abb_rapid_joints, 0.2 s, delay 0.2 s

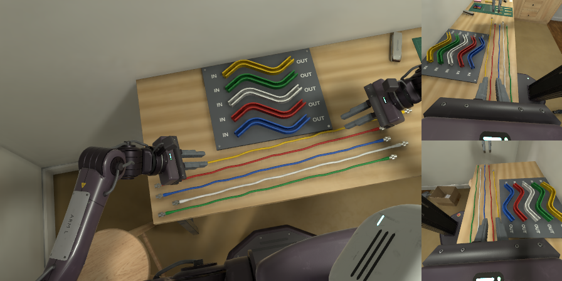R joints 57 70 -74 101 -56 32 -153, 427 -184 150, -7 76 -64, 100 8 0, 17. L joints 3 72 -17 111 -61 23 -152, 393 210 150, 7 -76 -64, -100 -9 0, 17. Torso joints 762. Base. Camera 110 169 1112, 32 1 -95, -16 -98 -6
T_ROB_R: MoveAbsJ [56.6,69.7,-73.6,101.5,-55.7,31.9,-152.6], vmax, fine, tool0;
T_ROB_R: g_MoveTo 16.6;
T_ROB_L: MoveAbsJ [3.2,71.7,-16.9,111.0,-60.9,22.9,-151.8], vmax, fine, tool0;
T_ROB_L: g_MoveTo 16.7;
Set_torso [761.6];
Set_base [0.0,0.0,0.0];

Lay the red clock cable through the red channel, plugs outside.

T_ROB_R: MoveAbsJ [57.0,70.1,-73.5,102.0,-55.9,32.0,-152.1], vmax, fine, tool0;
T_ROB_L: MoveAbsJ [3.4,72.1,-16.6,111.5,-60.9,23.1,-151.1], vmax, fine, tool0;
Set_torso [721.1];
Set_base [0.0,-0.1,0.0];
